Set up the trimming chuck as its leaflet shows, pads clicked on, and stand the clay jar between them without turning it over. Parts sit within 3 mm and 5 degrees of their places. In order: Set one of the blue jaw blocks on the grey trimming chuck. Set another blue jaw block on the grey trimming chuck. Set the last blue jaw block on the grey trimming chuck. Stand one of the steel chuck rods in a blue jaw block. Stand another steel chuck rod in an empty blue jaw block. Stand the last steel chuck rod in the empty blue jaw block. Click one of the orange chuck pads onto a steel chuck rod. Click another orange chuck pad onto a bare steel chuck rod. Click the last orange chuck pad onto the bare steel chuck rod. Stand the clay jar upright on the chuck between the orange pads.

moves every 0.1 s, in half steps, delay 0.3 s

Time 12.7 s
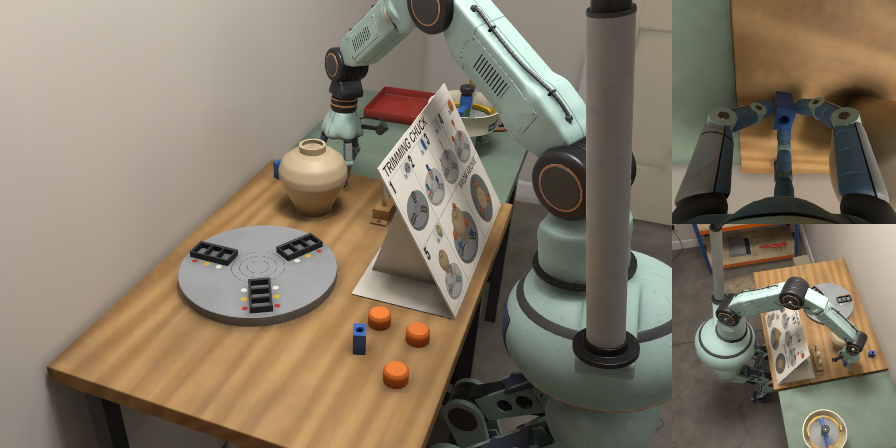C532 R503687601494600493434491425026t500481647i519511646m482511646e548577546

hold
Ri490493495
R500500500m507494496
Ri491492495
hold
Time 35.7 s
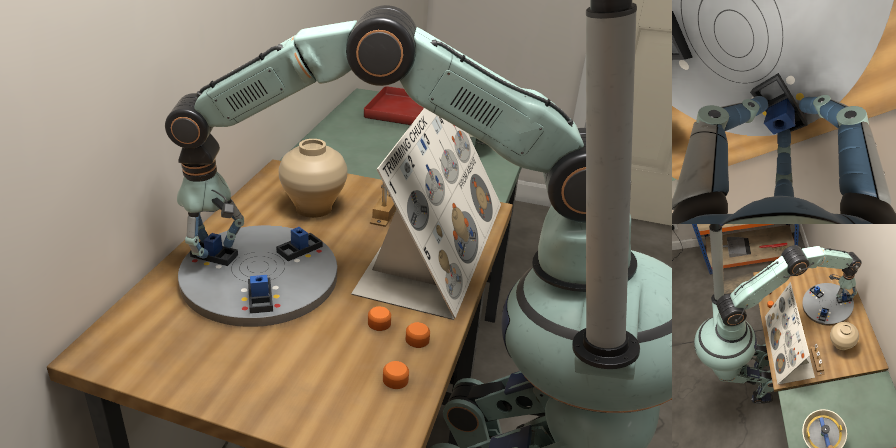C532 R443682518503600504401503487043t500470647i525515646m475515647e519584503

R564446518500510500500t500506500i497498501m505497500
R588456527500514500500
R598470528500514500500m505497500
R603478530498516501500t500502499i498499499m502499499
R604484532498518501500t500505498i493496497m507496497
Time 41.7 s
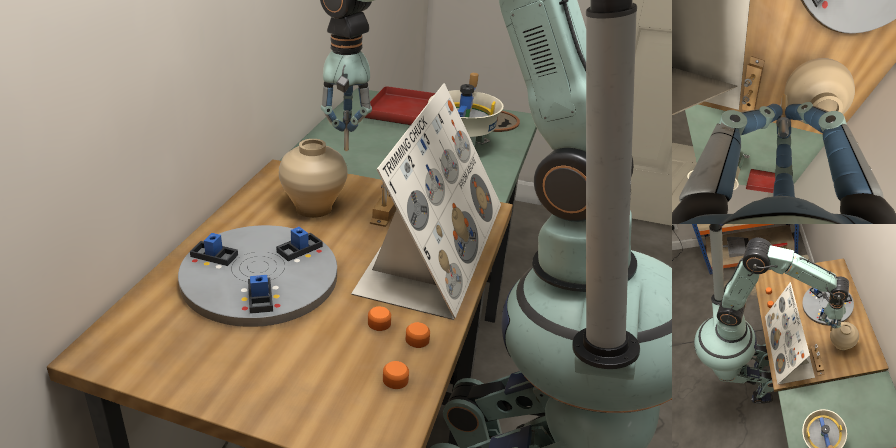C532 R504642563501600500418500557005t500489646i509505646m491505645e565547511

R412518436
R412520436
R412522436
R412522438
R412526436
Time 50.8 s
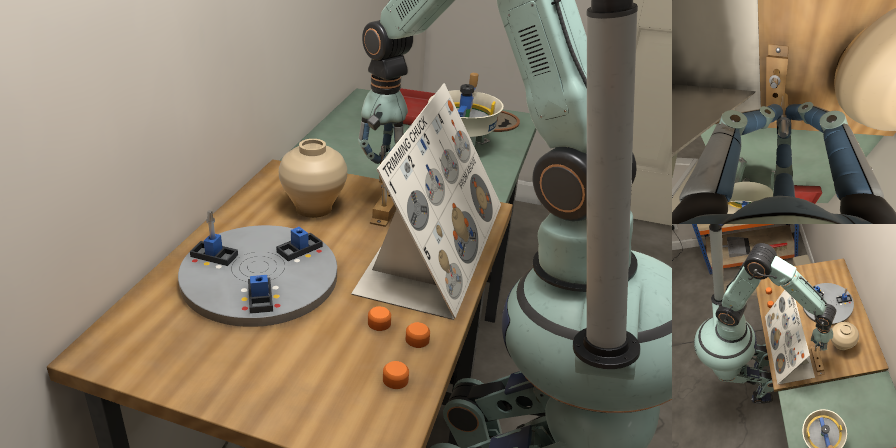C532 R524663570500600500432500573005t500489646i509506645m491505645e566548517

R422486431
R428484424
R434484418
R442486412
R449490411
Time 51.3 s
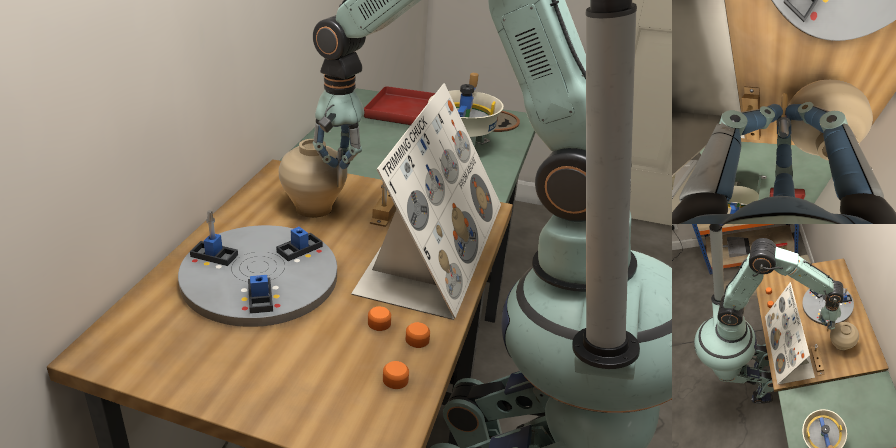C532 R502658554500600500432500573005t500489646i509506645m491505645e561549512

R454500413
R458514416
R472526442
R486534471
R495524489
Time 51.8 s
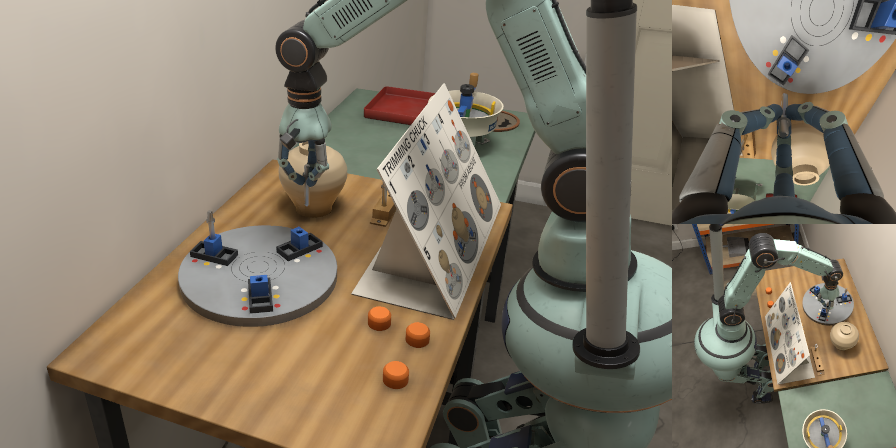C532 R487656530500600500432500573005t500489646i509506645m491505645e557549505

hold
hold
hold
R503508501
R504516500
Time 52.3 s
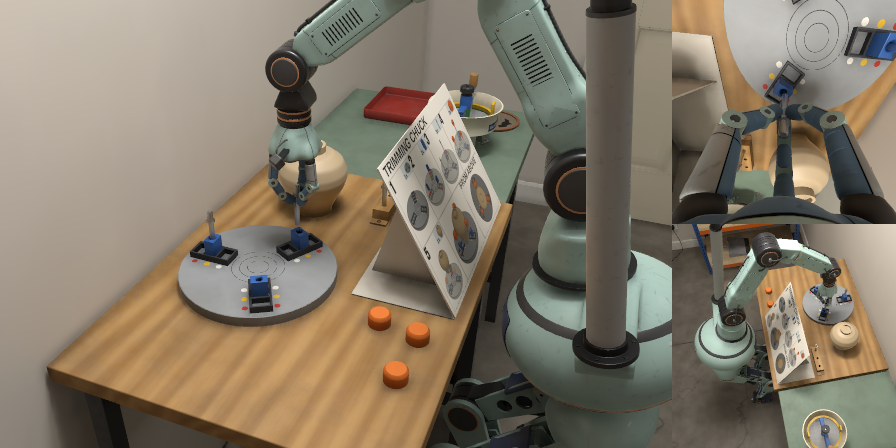C532 R484661524500600500432500573005t500489646i509506645m491505645e553551504

R504522500
R502524499
R500528500t500507496i492495496m508495495
R500532500
R500532500
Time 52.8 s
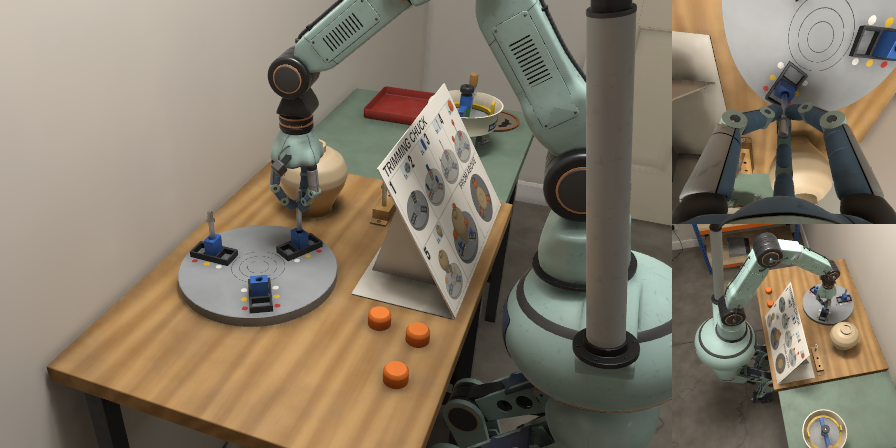C532 R484665524500600500432500573005t500489646i509506645m491505645e552551504

R500526500
R502514499
hold
hold
Rt500504498i496498498m504497498
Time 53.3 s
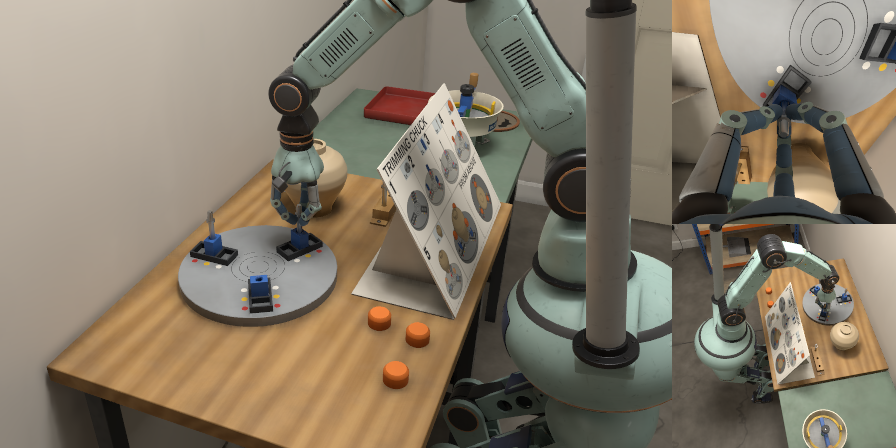C532 R484672524500600500432500573005t500490645i509505645m491505645e548554505

R500500500t500501500i499500500m501500500
R500498500t500498500i502501500m498501500
Rt500496500i504502500m496502500
Rt500490500i509505500m491505500
Rt500490500i509505500m491505500
Rt500492501i507504501m493504501
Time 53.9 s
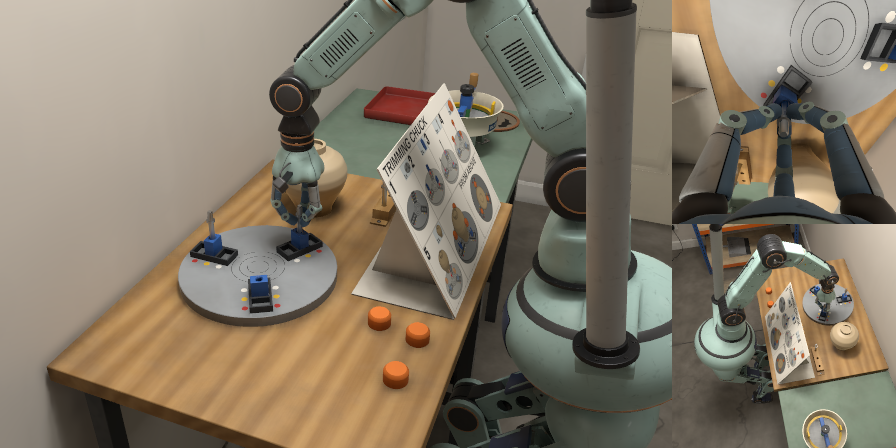C532 R484672524500600500431500573009t500488646i511507646m489507646e548554505

hold
hold
hold
R500496500
R500478500
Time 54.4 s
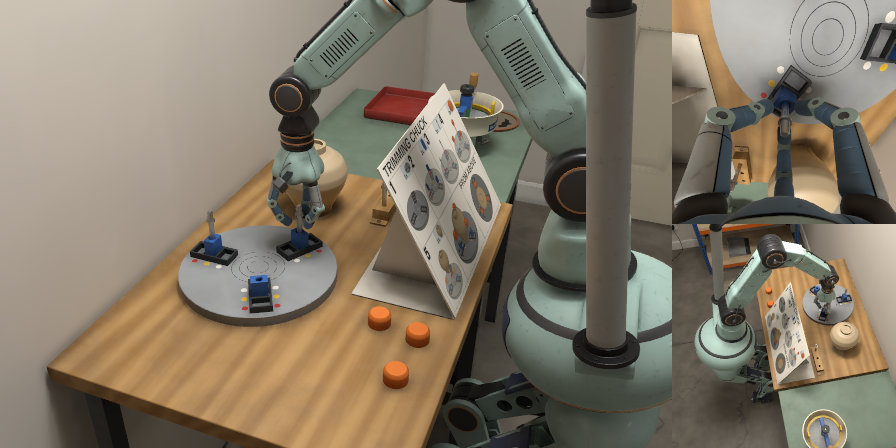C532 R484672524500600500431500573029t500477647i519512646m480512646e548554505

R500456500
R504430505
R513414514
R533422533
R554442552
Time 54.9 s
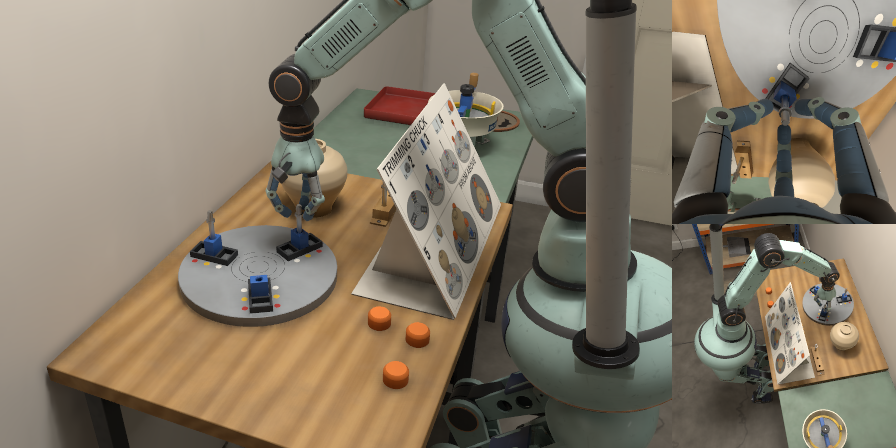C532 R484666524500600500431500573030t500477647i520512646m480512646e550552505

R567472566
R574494571
R576512575
R576520575
R576526575
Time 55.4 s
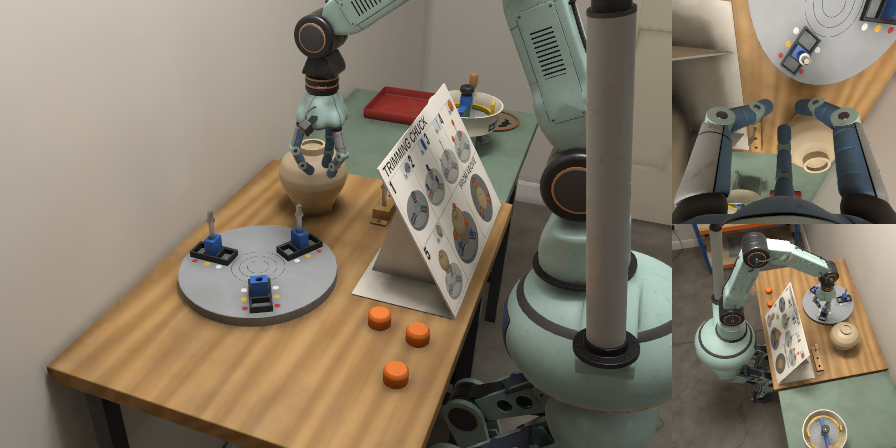C532 R497651536499600500431500573030t500477647i520512646m480512646e564545504

R574530571
R570536566
R562542561
R546544545
R528538526
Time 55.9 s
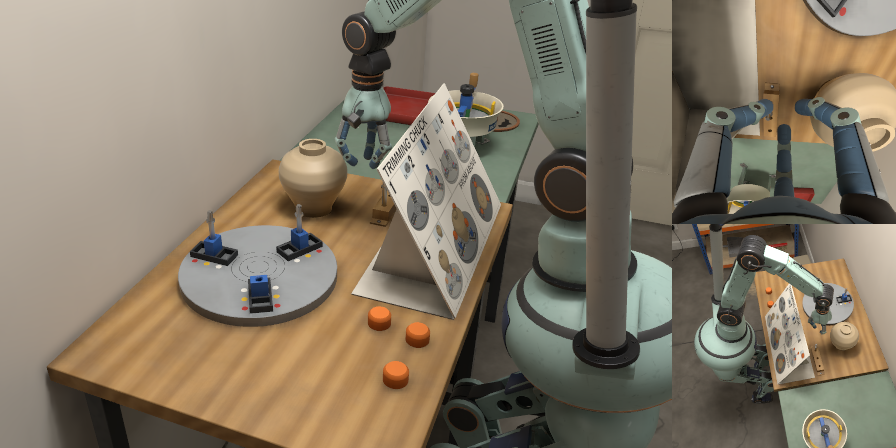C532 R518657556499600499431500573030t500477647i520512646m480512646e569544507

R511522510
R504508503
hold
hold
R499522498
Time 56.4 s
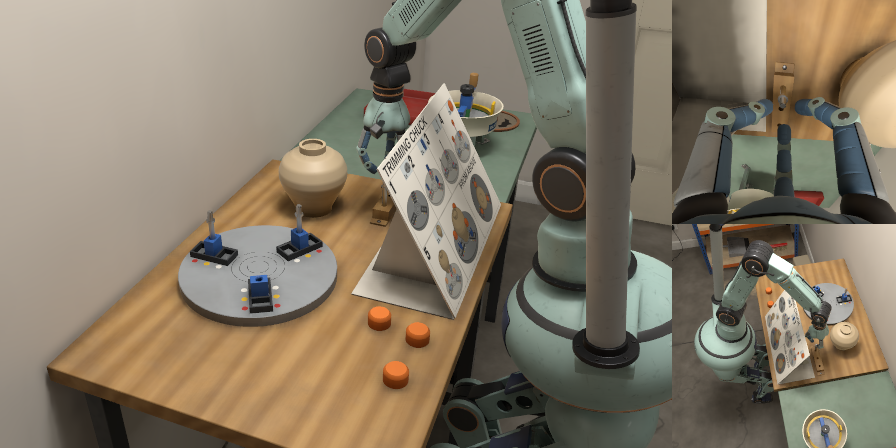C532 R527666564500600500431500573030t500477647i520512646m480512646e567546513

R499544498
R500552500502500499500
R502546499
R502534499
R500526500t500506500i495497500m504497500
R500514500t500512500i490494500m510494500
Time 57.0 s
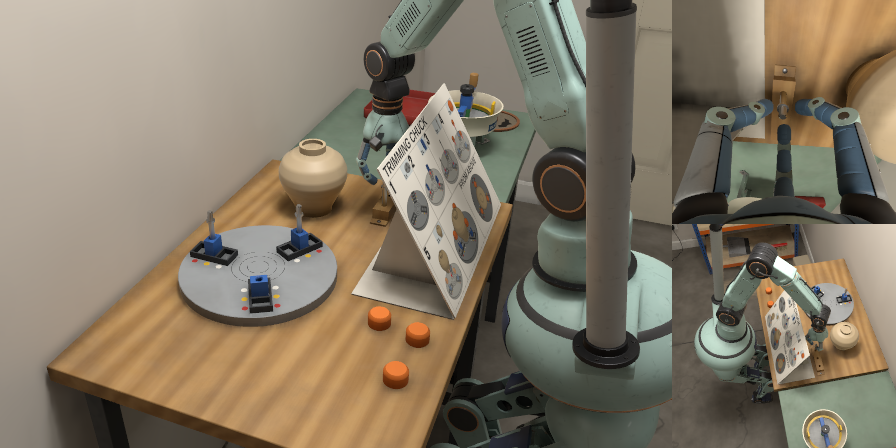C532 R527673564500600500431500573030t500477647i520512646m480512646e564549517

R500506500
Rt500504498i495497498m505497498
Rt500502500i497498500m504498500
R500500500t500503499i497498499m503498499
Rt500507498i493496497m507496497
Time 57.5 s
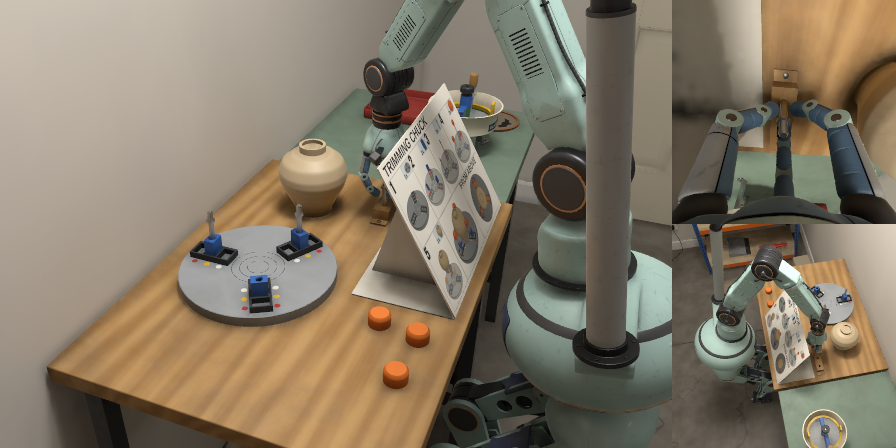C532 R527679564500600501431500573013t500487647i513508647m487508647e561551520

Rt500508497i491495495m509495495
hold
hold
R500480500t500505498i494496497m507496497
R499456498m507496496
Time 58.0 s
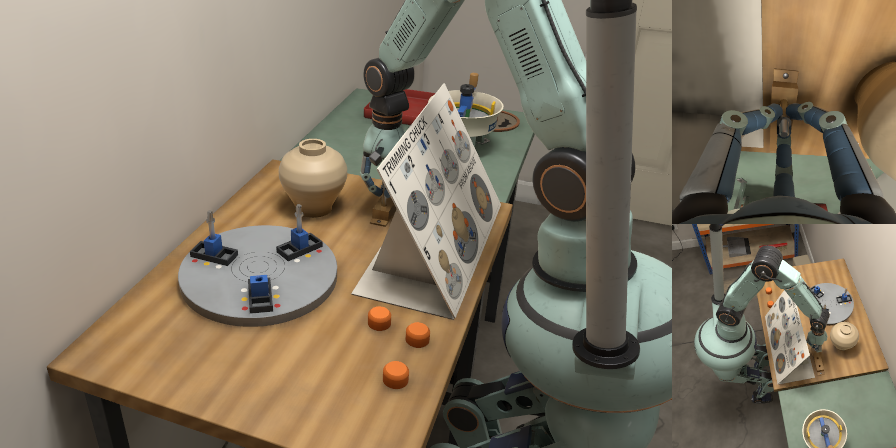C532 R527679564500600501431500573006t500490646i509506646m490506646e561551520

R493442490
R482436477i493496496
R464444453t500506497i492496496m507495496
R447458432t500507496i491495495m508495495
R440470420
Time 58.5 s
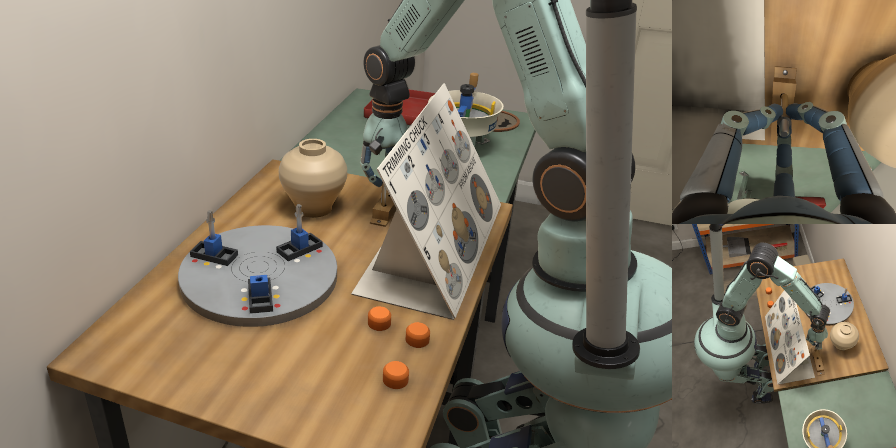C532 R526672563500600501432500573006t500490646i510506646m490506646e565548515

R438476417
R438482417t500507496m509494494
R437484415i490494494
R437486415
R436488413
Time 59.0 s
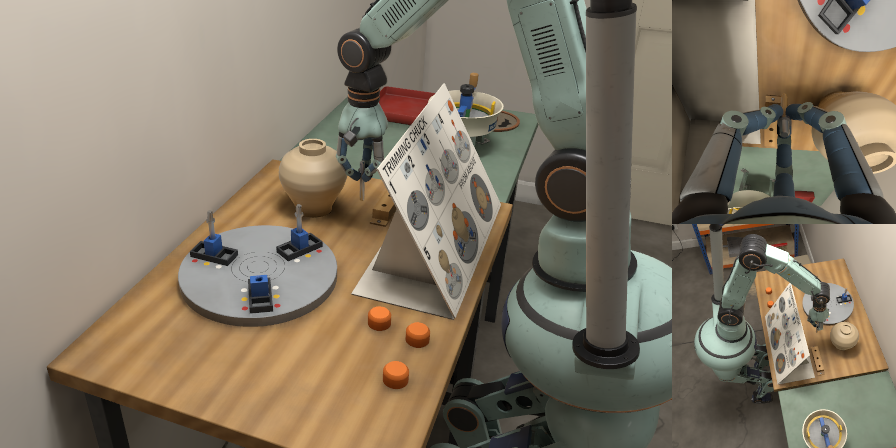C532 R513661546501600501431499573005t500490646i509506646m490506646e568544506

R437490415
R436492413
R437494415
R437494415
R437496415
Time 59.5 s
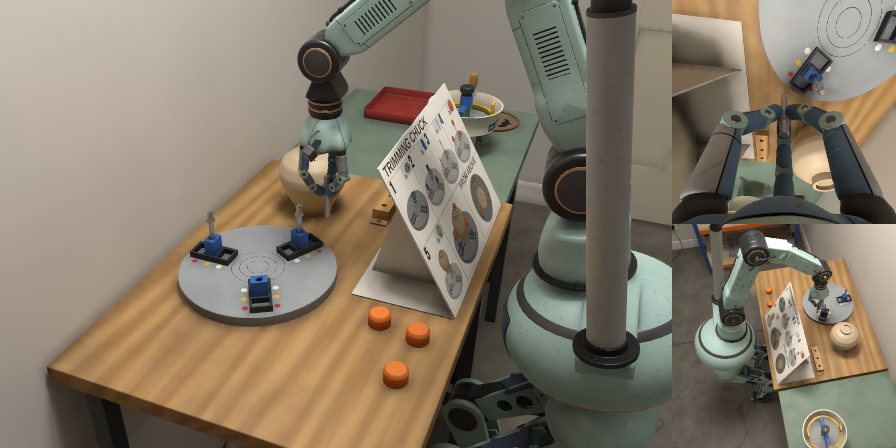C532 R496657523501600501431500573005t500490646i509506646m490506645e563545501

R436500413
R439508418
R443516423
R457524443
R475528466498500501500
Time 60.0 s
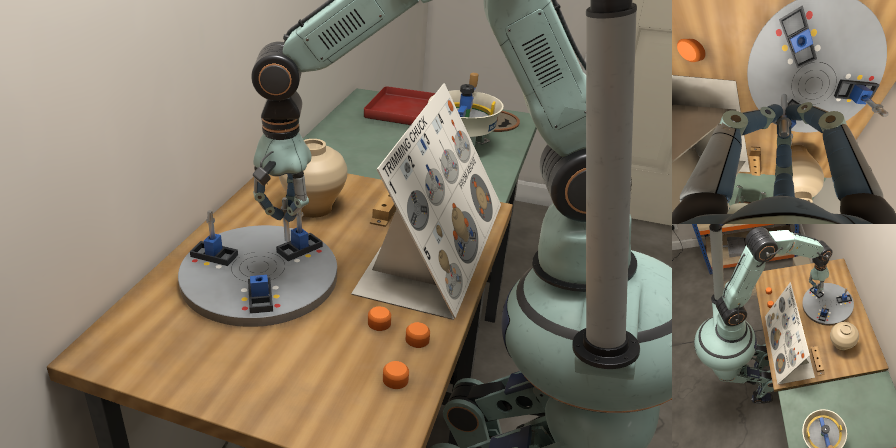C532 R478656499501600501432500573005t500490646i509506646m490506645e553550496

R489520485t500507497i492496496m508496496
Rt500505498i494497497m506497497
R500500500
hold
hold
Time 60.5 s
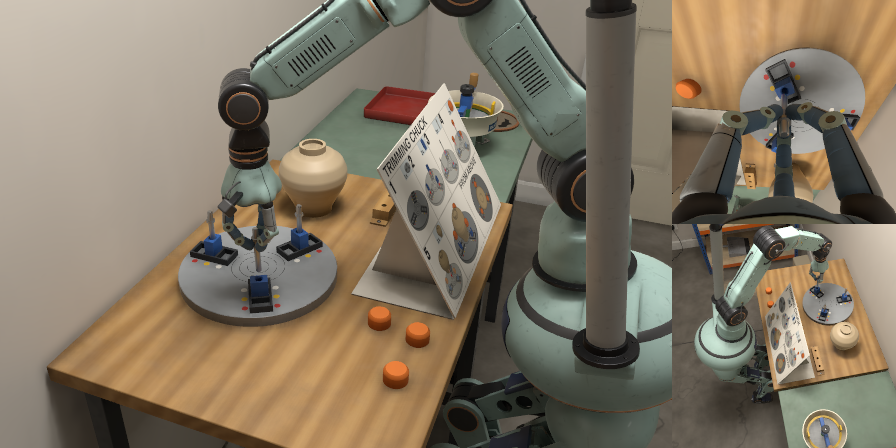C532 R468661486501600501432500573005t500490646i509506646m490506645e543556492

R500506500
R502516499
R502522499
R500524500
R500528500
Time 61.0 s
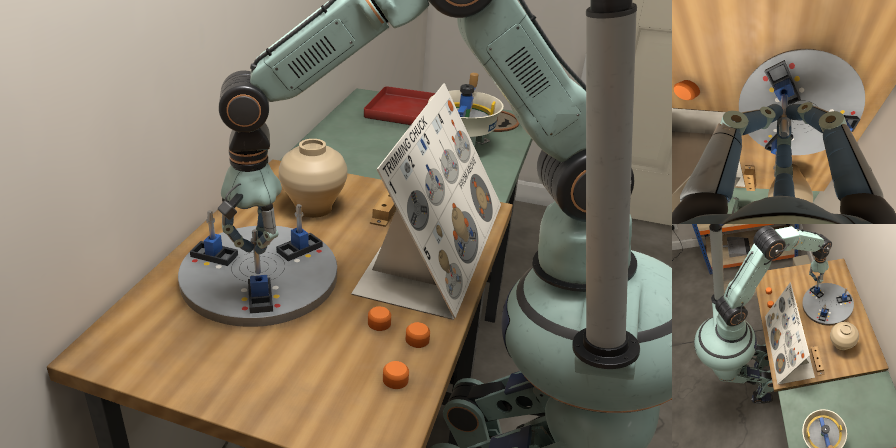C532 R468662486500600500432500573006t500490646i509506646m490506646e543556492

R500532500
R500530500
R500526500
R500516500
hold
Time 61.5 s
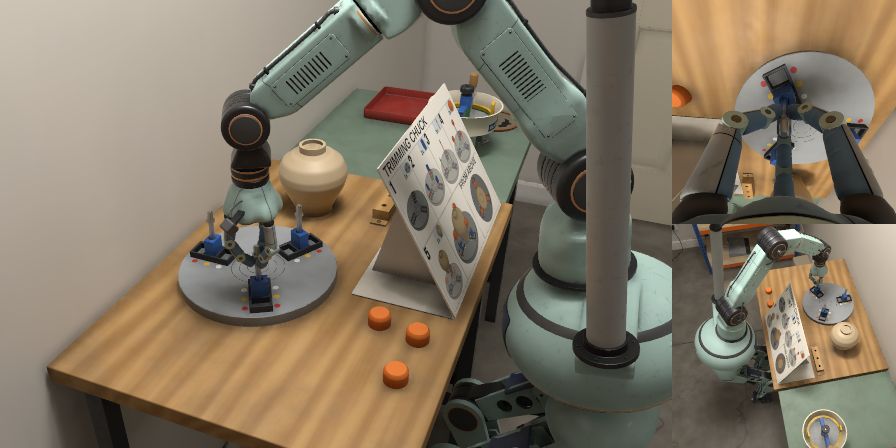C532 R468670486500600500432500573006t500490646i509506646m490506646e540558492

Rt500506497i493496496m507496496
Rt500507496i491495495m509495495
Rt500506497i493496496m507496496
Rt500502499i498499499m502499499
R500500500t500499500i501501500m499501500
R500498500t500496500i503502500m497502500
Rt500494500i505502500m496502500
Rt500488500i510505500m490506500
Rm492504501
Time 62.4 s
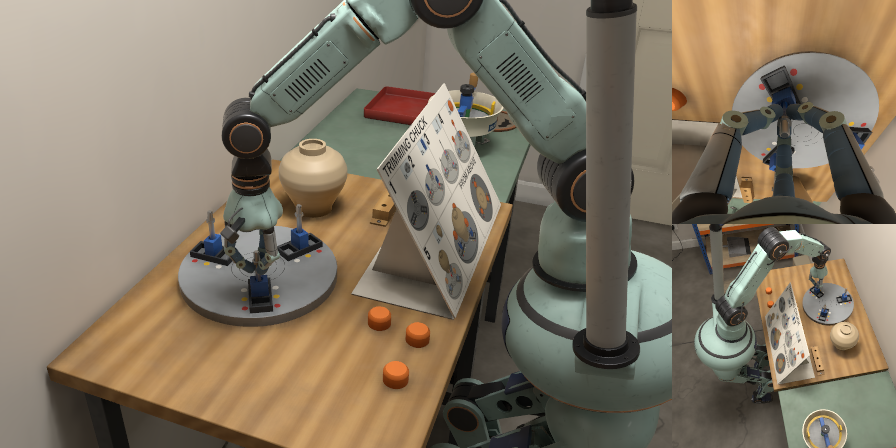C532 R468672486500600500432500573007t500490646i510506646m489507646e538560492

Ri506503501
hold
R500496500t500494500i506503500m494503500
R500478500t500488501i511506500m489506500
R502458499m490506500
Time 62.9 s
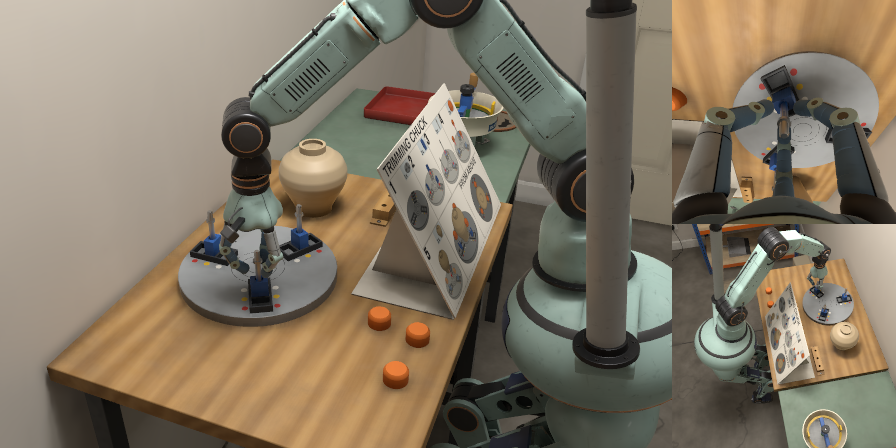C532 R468672486500600500432500573029t500477646i519511646m481511646e538560492

R510446493
R521444483t500497500
R547462464
R570486447
R579504438
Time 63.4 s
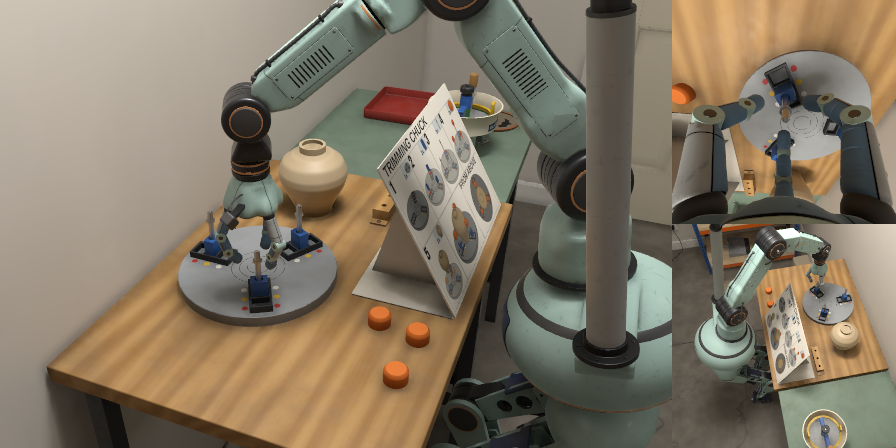C532 R469664486500600500432500573052t500466647i529517647m470517647e542556492

R582514436
R584518435
R584522435
R584524435
R582526436
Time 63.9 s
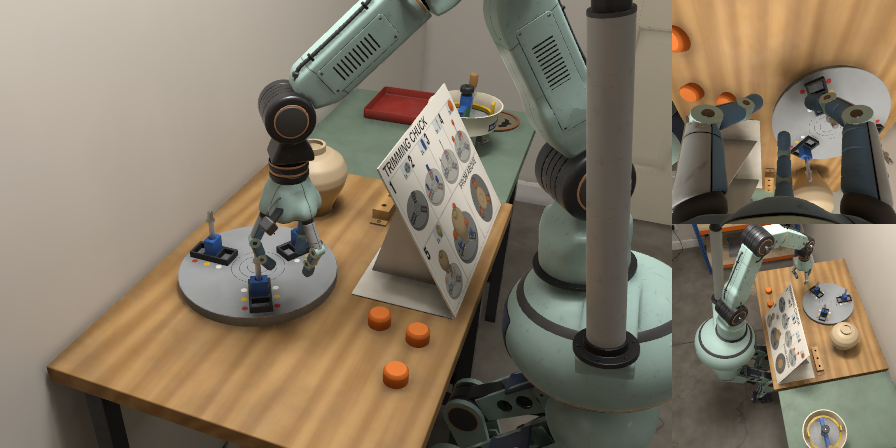C532 R486661472500600501432499573055t500464647i531517647m469518647e555548489

R581532437
R581536437
R576540441
R570546447
R550548461
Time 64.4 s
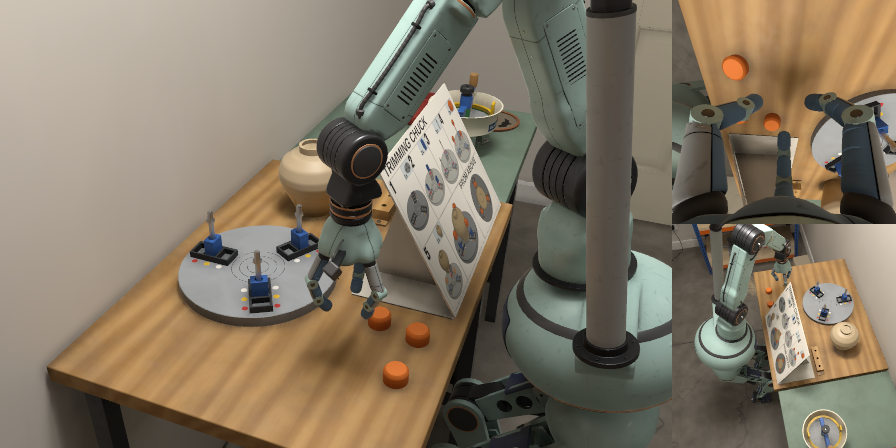C532 R509668454500600501432499573055t500464647i531517647m469518647e562545485

R529542477497500499500
R514526491
hold
hold
hold
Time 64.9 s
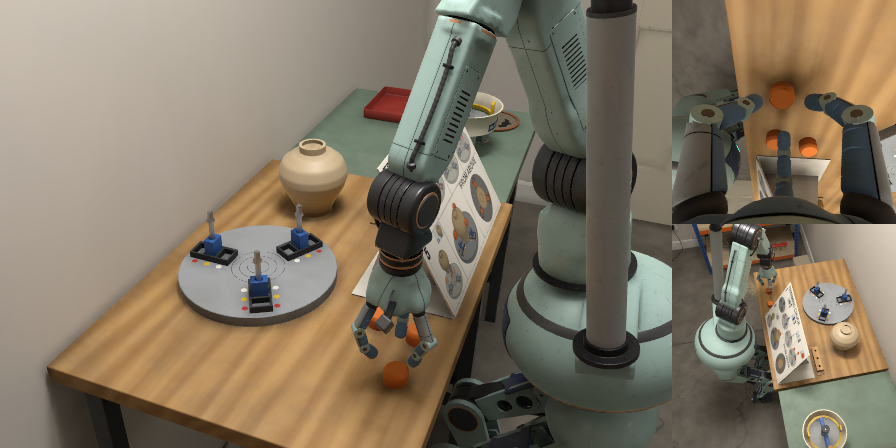C532 R524680442500600500431500573055t500464647i531517647m469518647e559547477

R498518501
R498536501
R498542501
R498536501
R501526502
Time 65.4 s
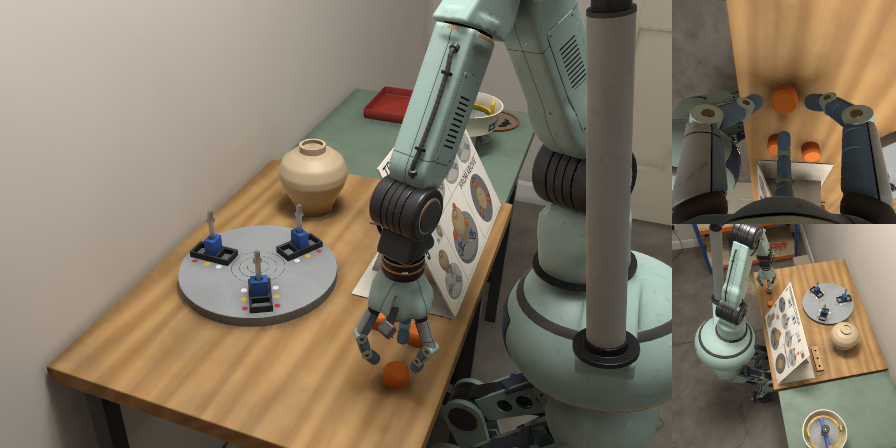C532 R525682442500600500431500573055t500464647i531517647m469518647e558548476

R500520500t500506500i495497500m505497500
R500512500t500512500i490494500m510494500
R500506500t500512500i490494500m510494500
Rt500508500
R500500500t500511495i485492493m515491493
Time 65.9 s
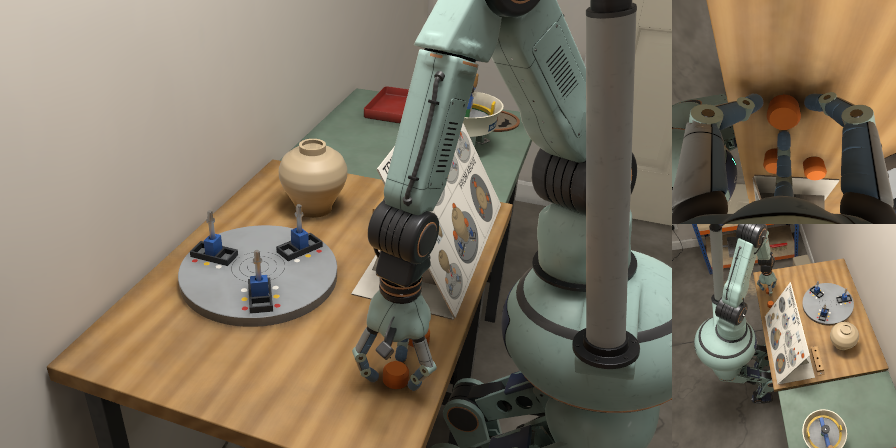C532 R524691442500600500432500573053t500465647i530517647m470517647e551552472

Rt500526485i468482478m532481478
Rt500538473i456475459m544474458
Rt500538474i456475459m544474458
Rt500536475i457475460m543474460
hold
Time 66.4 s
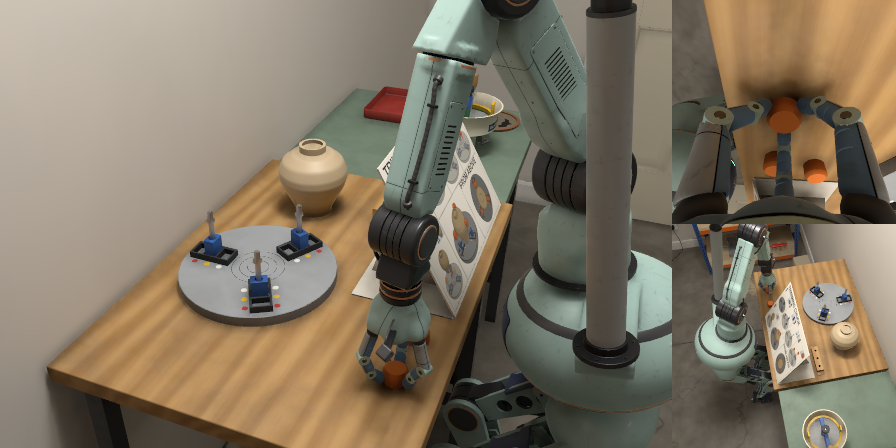C532 R524692442500600500431500573033t500476646i521512646m478513646e551552472

Rt500535476
hold
hold
R495478504
R485454511
R463440529
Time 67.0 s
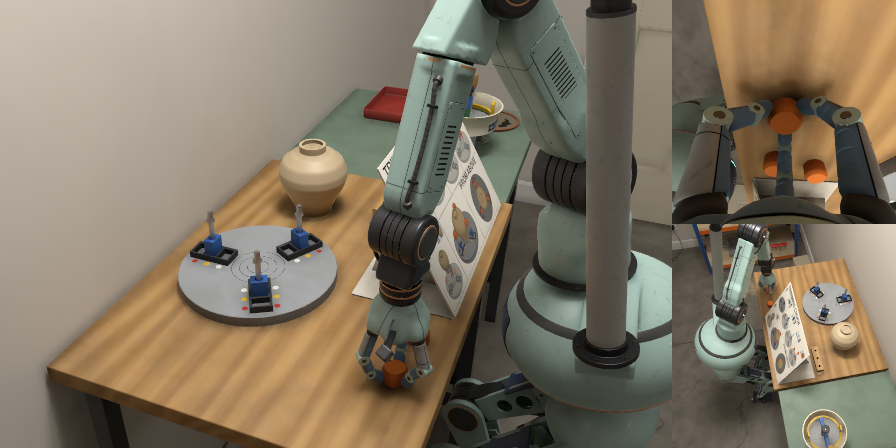C532 R524692442500600500431500573031t500478645i521512645m479513645e551552472

R440434546
R427436555
R424442559
R421448562
R419450563
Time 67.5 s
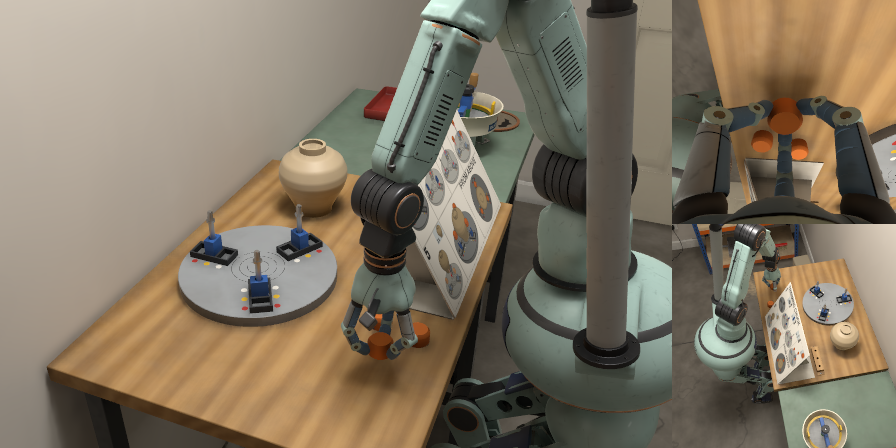C532 R517680448500600499431501573031t500478645i521512645m479513645e557548480

R416452565
R416454565
R416458565
R416462565t500535477i456476460m542473460
R416468565
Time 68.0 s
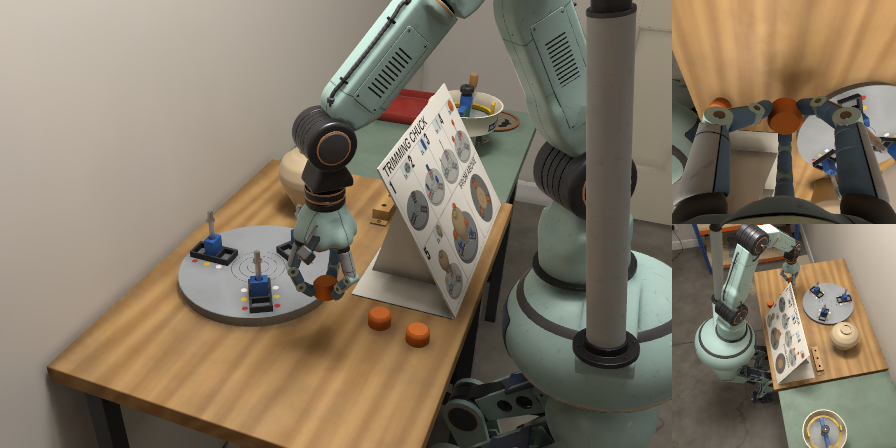C532 R496665465500600499431501573031t500478645i521512645m480513645e558547487

R421478562
R439500549
R463518529
R482516513
hold
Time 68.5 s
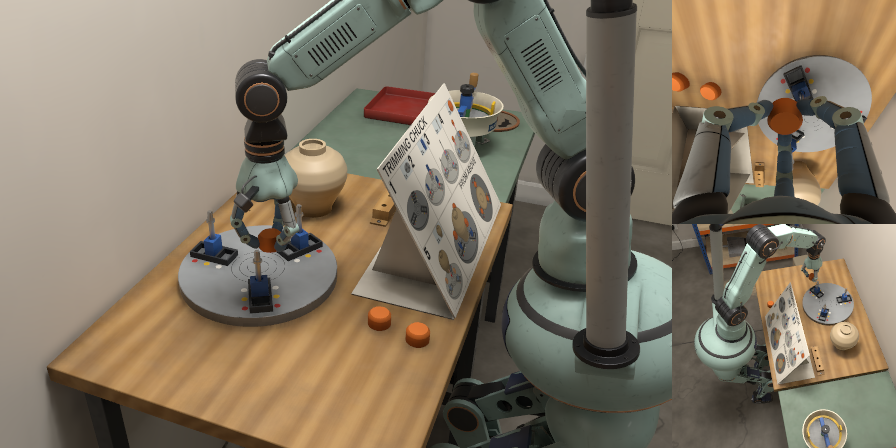C532 R473655483501600499431501573031t500478645i521513645m479513645e548552491

hold
hold
hold
hold
R499508498
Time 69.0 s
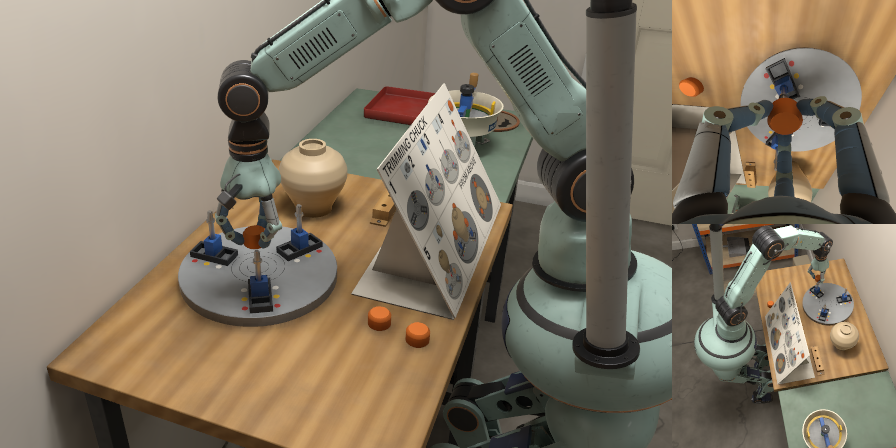C532 R468658487500600500431500573031t500478645i521513645m479513645e544555492

R501518497
R501522497
R502522499
R500524500
R500528500
R500530500
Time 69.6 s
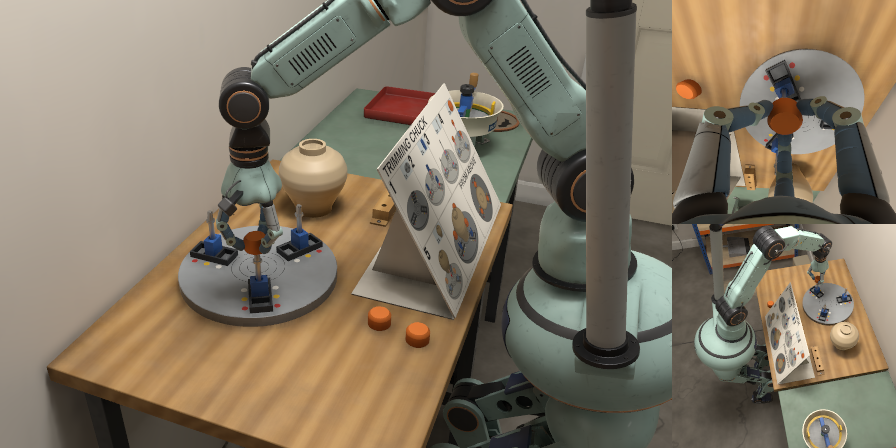C532 R468661486500600500432500573031t500478645i521513645m479513645e543556492

R500528500
R502532499
R500538500t500535476i457475461m543474461
R500536500
hold
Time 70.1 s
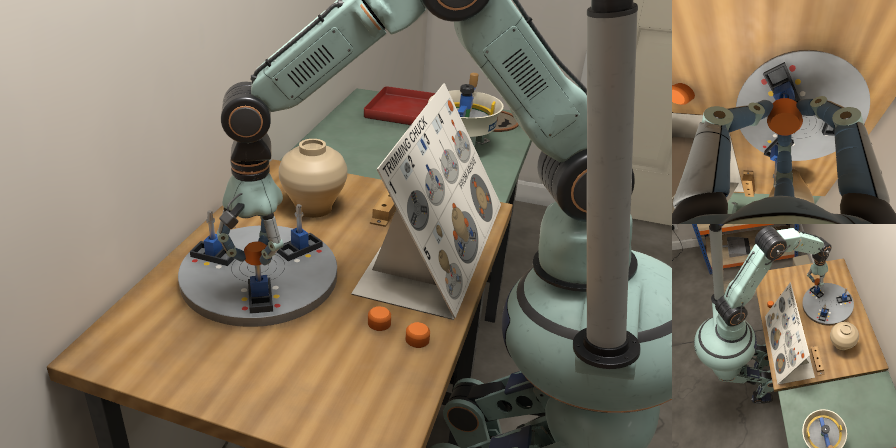C532 R468666486500600500432500573031t500478645i521512645m479513645e541557492

hold
R500526500
R500516500
R500510500
R502506499t500528484i465480474m535479474
R502504499t500510496i486492494m514492494
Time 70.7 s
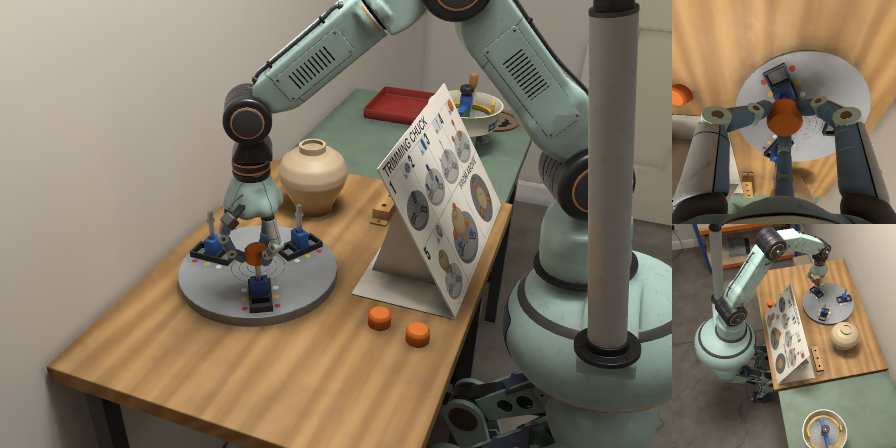C532 R468667486499600500432500573031t500477644i521512644m479513644e541558492

R500504500t500499500i500500501m500500501
R500502500t500497500i502501500m498501500
Rt500496500i503502500m496502500
Rt500491501i507505500m492504500
Rt500490502i508506501m491504501
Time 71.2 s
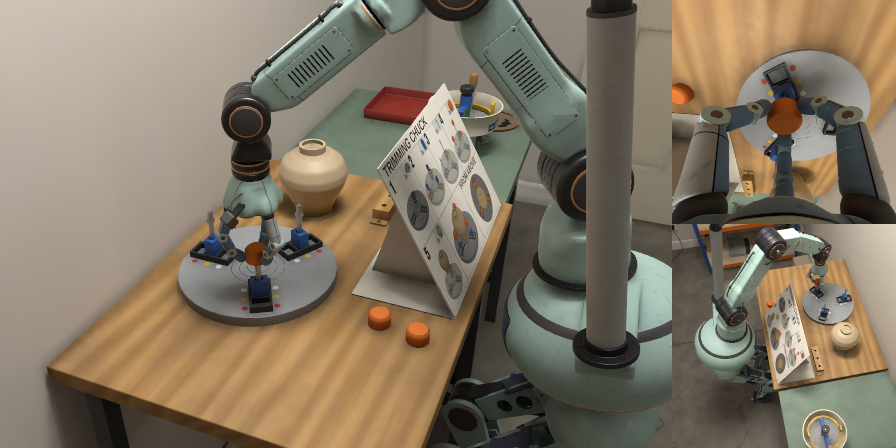C532 R468666486500600500432500573035t500475645i523512645m478514645e541557492

Rt500493501i506504501m494503501
Rt500497501
hold
hold
hold
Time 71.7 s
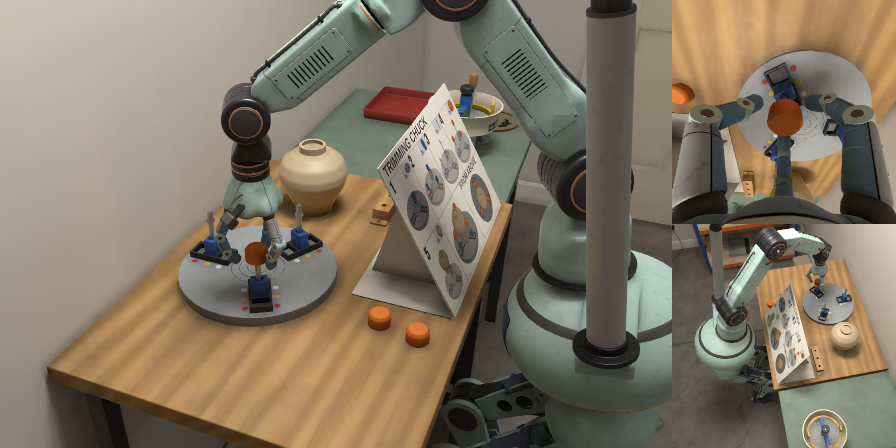C532 R468667486500600500432500573055t500465646i530518646m469518646e541558492

R500476500
R504454498
R528450493
R552458488501500497500
R578484483502500495500
R599508479
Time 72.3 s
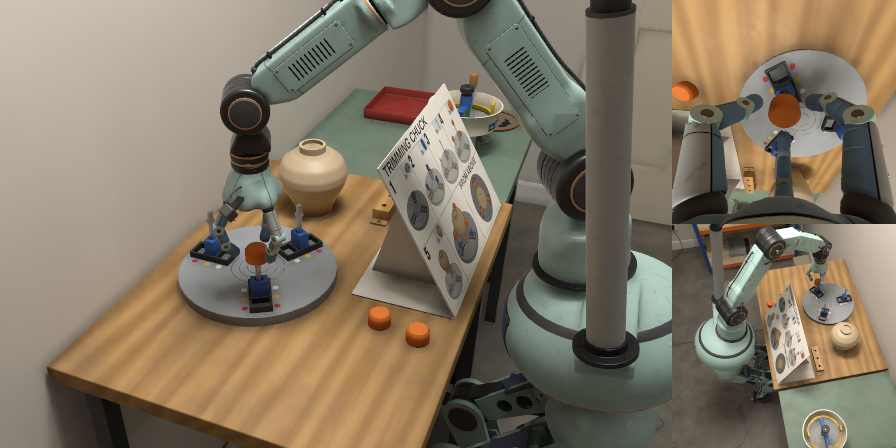C532 R469662486500600500432500573055t500464646i531518646m469518646e543556492

R607524478500500496500
R607534478502500495500
R601542478501500493500
R596548478
R588558480500500496500
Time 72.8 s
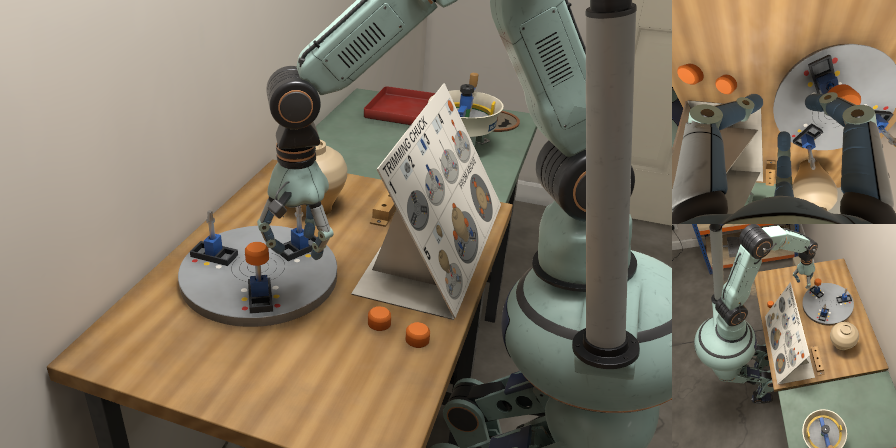C532 R491659481502600501432501573055t500464646i531518646m469518646e558547492

R579566484502500495500
R550562489
R526552494500500496500
R510530497
hold
